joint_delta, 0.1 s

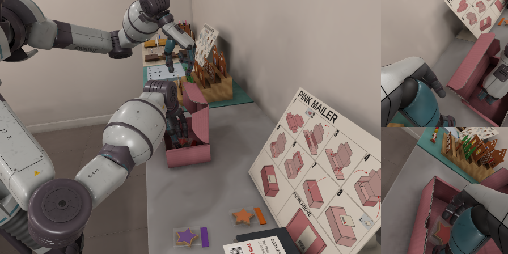R joints 54 40 -51 119 55 -68 -16, 578 -29 38, 15 -5 -99, 30 95 0, 58, tips 22 21 153, 30 100 154, 6 98 154. L joints 78 43 -49 121 63 -95 35, 618 110 256, -15 8 -99, -87 45 17, 26, tips 22 -26 153, 22 -90 155, 8 -54 93. Torso joints 513. Base. Camera 518 -1003 571, 10 89 -45, 99 -15 -9

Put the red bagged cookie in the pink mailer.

R515524514559476476521532t499480501i500515501m500517501 L500499499500499500501499t500500500i500500500m500499500 B500500500
